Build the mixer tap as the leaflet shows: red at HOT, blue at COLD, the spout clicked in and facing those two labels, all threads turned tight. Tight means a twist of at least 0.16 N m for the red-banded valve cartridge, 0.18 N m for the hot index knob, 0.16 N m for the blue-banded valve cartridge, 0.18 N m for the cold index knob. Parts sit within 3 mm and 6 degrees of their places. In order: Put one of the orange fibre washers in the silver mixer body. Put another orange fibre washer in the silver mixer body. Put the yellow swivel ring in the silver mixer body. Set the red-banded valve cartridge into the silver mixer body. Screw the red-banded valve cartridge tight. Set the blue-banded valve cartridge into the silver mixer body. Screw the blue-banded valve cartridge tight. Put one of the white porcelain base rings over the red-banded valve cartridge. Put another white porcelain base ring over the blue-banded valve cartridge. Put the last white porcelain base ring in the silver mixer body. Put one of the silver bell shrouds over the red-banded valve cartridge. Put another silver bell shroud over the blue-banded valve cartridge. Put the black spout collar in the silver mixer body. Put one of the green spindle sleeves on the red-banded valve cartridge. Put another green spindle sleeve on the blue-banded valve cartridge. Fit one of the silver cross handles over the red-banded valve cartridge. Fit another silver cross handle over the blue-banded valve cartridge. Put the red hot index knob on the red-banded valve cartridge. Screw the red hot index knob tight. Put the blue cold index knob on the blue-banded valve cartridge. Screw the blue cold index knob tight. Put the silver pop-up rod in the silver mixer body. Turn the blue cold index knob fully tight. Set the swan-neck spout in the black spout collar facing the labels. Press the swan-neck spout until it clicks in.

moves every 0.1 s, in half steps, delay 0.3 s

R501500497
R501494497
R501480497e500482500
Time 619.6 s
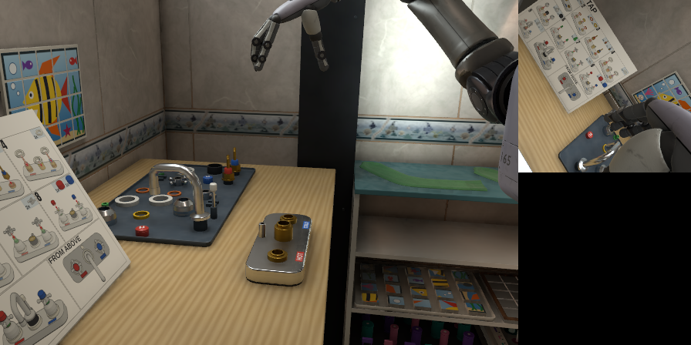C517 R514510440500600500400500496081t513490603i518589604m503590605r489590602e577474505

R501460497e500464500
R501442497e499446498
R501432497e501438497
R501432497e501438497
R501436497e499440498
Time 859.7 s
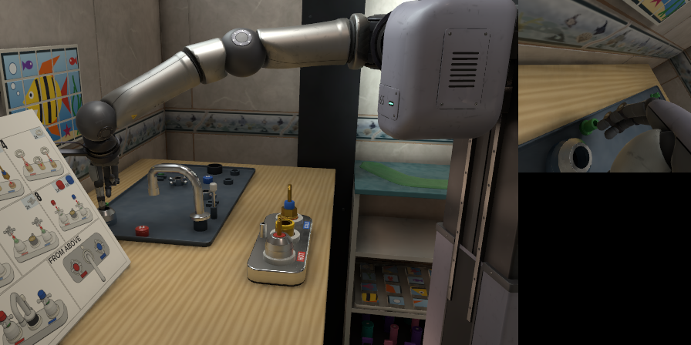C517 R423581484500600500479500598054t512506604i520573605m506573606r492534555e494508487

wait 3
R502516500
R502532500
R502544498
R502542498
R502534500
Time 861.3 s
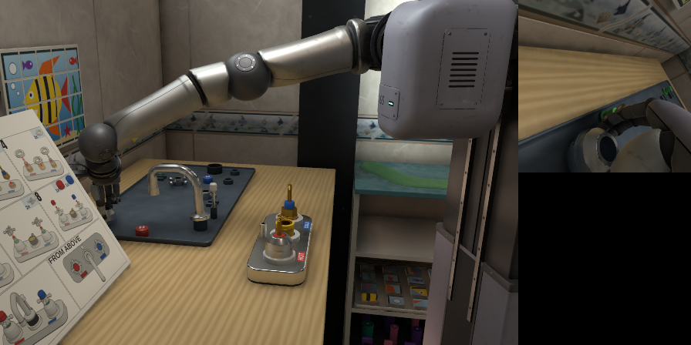C517 R423590483500600500479500598042t512512605i520566605m506566606r492534555e496519482

Rt502522496i499488498m499488497
Rt501522495i499488498r500500497
Rt502523495i499488498m500488497
Rr500500498
Rr500500498
R502482500t501523495r500500498
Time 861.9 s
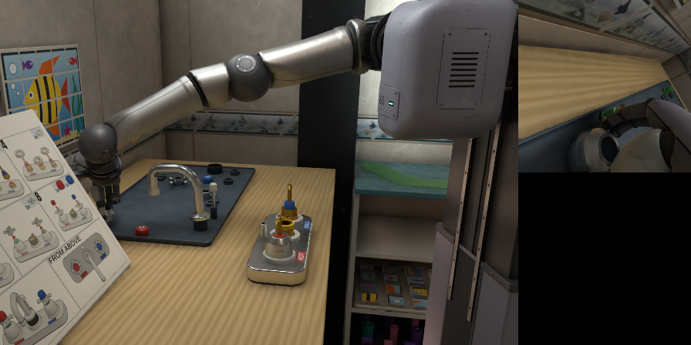C517 R423591483500600500479500598039t513513604i520564605m505565605r492534553e496520481

R502456500
R502422500r500500498
R504388497
R504366499
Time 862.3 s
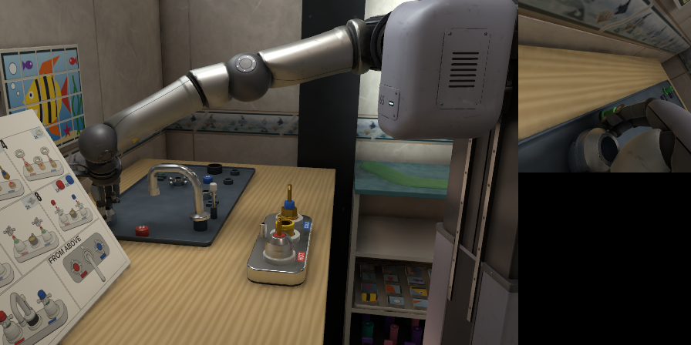C517 R423591483500600500479500598039t513513604i520564605m506565605r492534551e496519482

R504354497r500501499
R504350499
R504350499
R504358497r500501499
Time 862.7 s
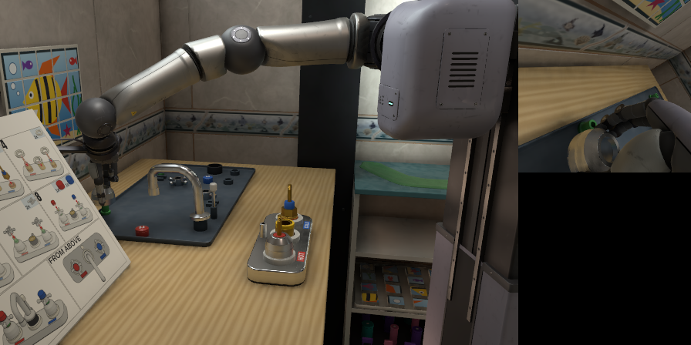C517 R423576483500600500479500598039t512513604i520564605m506565605r492534549e493505488

R504376497
R504408497
R504446497
hold
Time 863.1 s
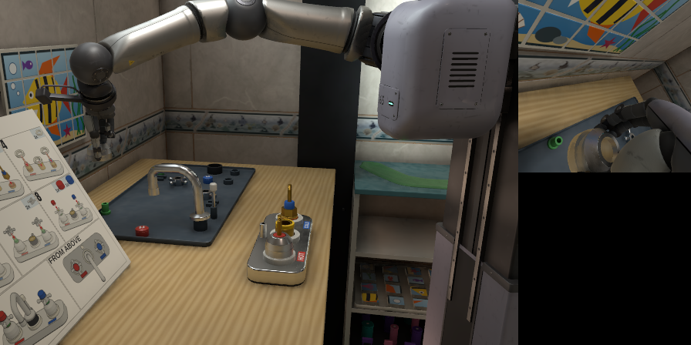C517 R423553483500600500479500598039t512513604i520564605m506565605r492535548e495490493

R502490500
hold
hold
B499500499
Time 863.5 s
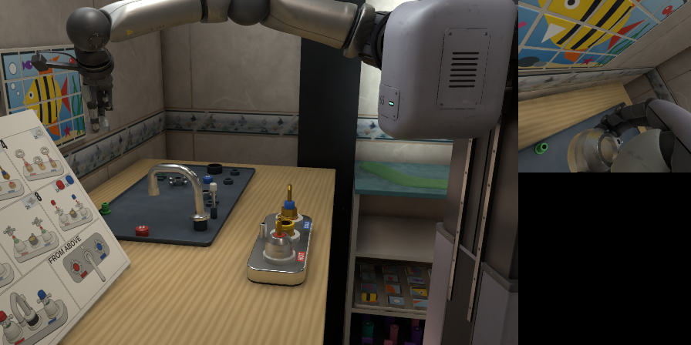C517 R423542483500600500479500598039t512513604i520564605m506565605r492535547e496485493

B494504490
B486511474
Rt503523494r500501499 B477519455
B469524441
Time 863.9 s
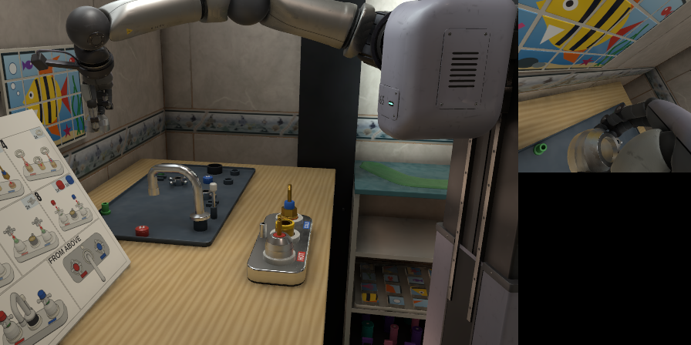C517 R423542484500600500479500598039t512513604i520564605m506565605r492535547e496485493

B465527434
B465527434
B470525440
B476519453
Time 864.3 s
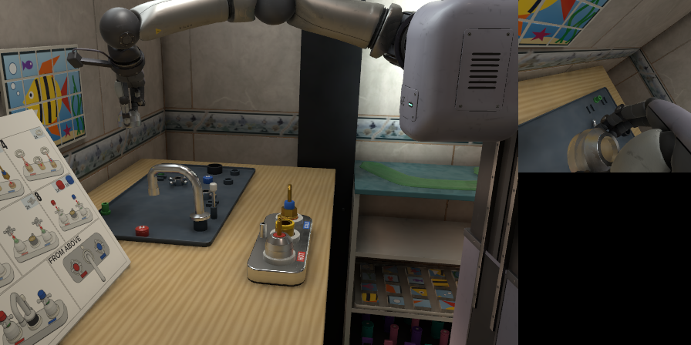C517 R439542498500600500492500600039t513513604i520564605m506565605r492536546e510484498

B485512471
hold
hold
hold
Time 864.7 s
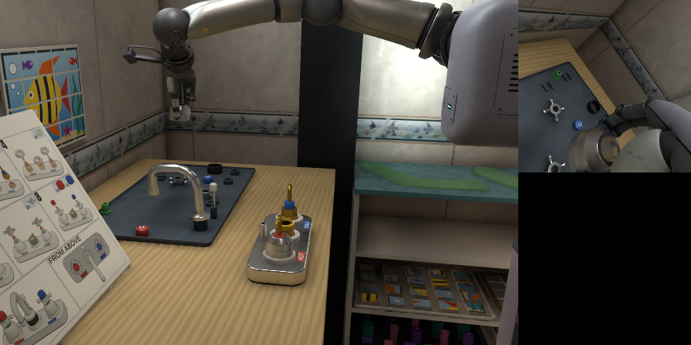C517 R461541512500600500508500600039t513513604i520564605m506565605r492536546e531485501

hold
hold
hold
hold
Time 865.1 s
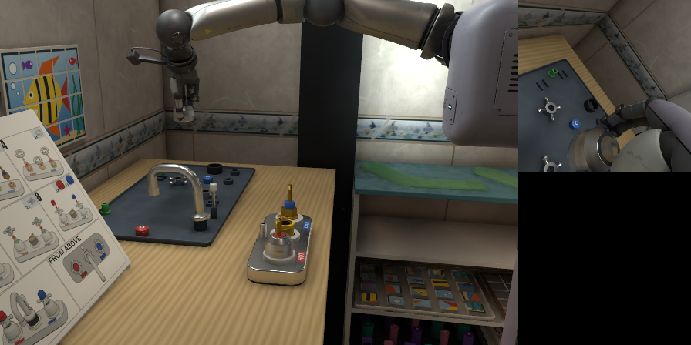C517 R461542513500600500509500600039t513513604i520564605m506565605r492536546e533485501

hold
hold
Rt501523495
hold
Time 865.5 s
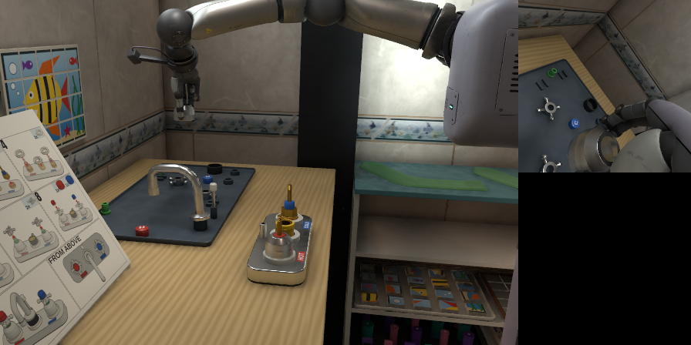C517 R461542513500600500509500600039t513513604i520564605m506565605r492536546e533485501

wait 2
R525494483500496500500
R550490463500494500500
R584488441500490500500
R608490426500486500500
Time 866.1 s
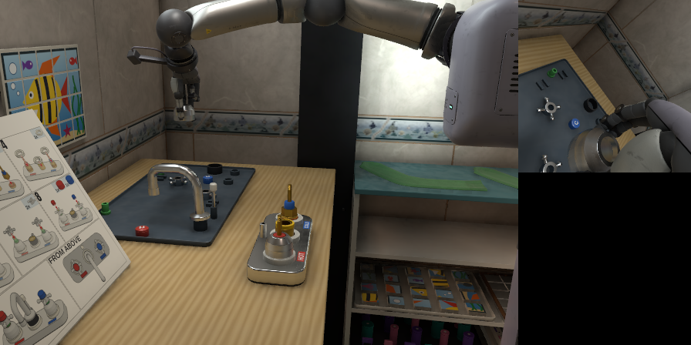C517 R461542513500600500509500600039t513513604i520564605m506565605r492536546e533485501

R623494416500484500500
R629496410500484500500
R631498409500484500500
R631502409499484498500
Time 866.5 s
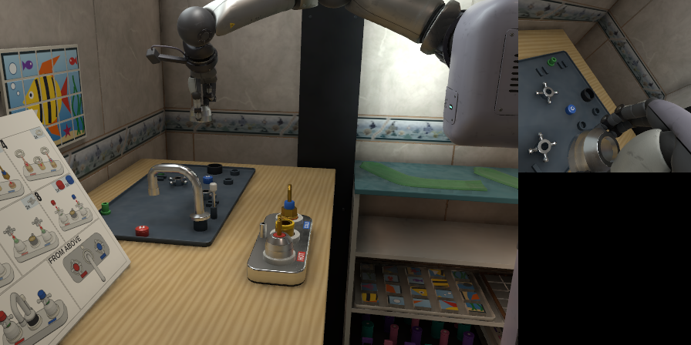C517 R473541505500600500503500600039t513513604i520564605m506565605r492536546e539476507

R629510410499482498500
R627522411499482498500
R621542417501484497500
R612562424501484497500
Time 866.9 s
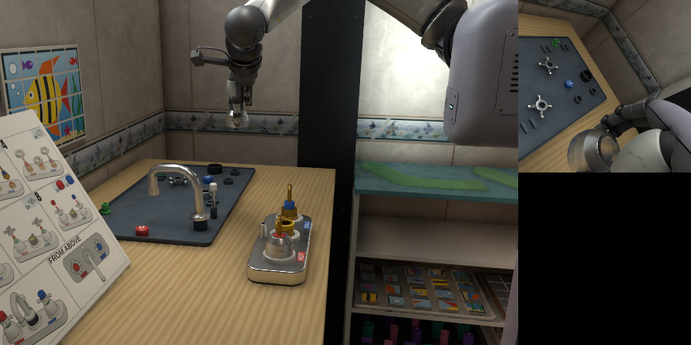C517 R493541491499600500494500600039t513513604i520564605m506565605r492536546e546467511

R586580440501486497500
R559588458499486498500
R533582476
R517568489
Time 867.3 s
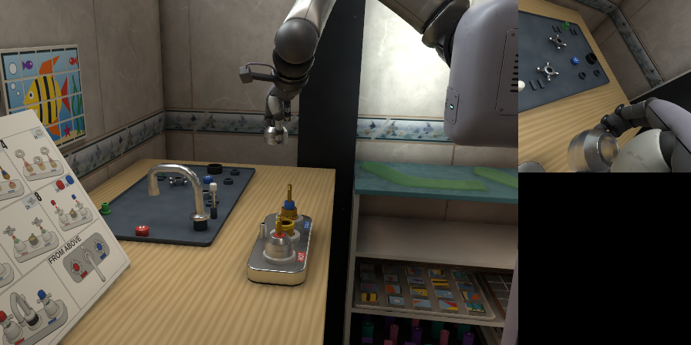C517 R512548478500600501484499599039t513513604i520564605m506565605r492536546e548464509

R506544495
R504522498500498500500
hold
hold
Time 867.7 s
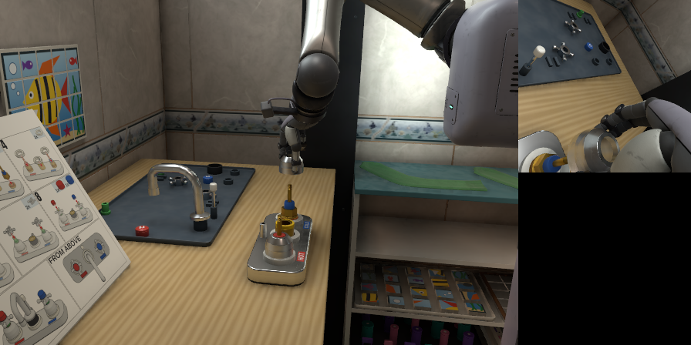C517 R517560474500600500479500598039t513513604i520564605m506565605r492536546e542468505

hold
hold
hold
hold
R499498498
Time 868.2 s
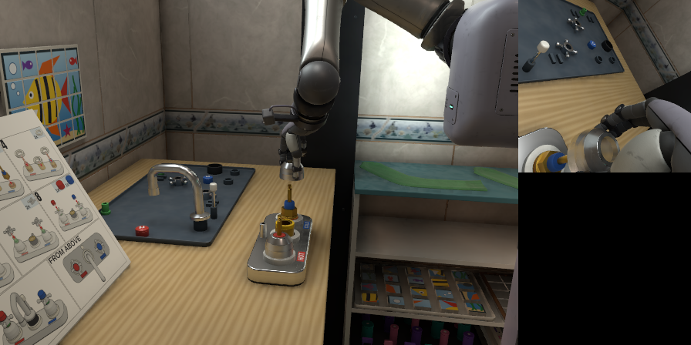C517 R518562474500600500479500598039t513513604i520564605m506565605r492536546e541470504

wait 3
R499522498
R499546498
R499568498
R499572498
R500566500
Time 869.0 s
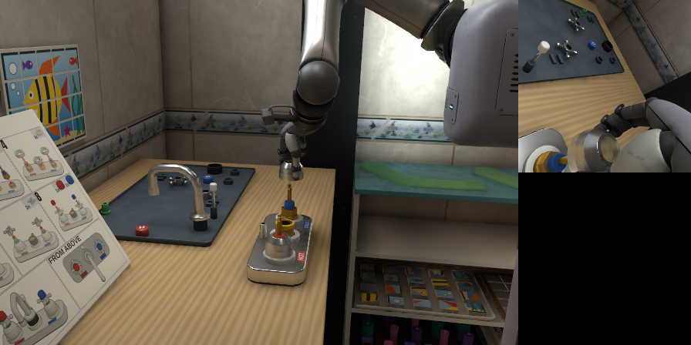C517 R517563474500600500479500598039t513513604i520564605m506565605r492536546e541470504

R502554499
R502540499
R502528499
R500518500
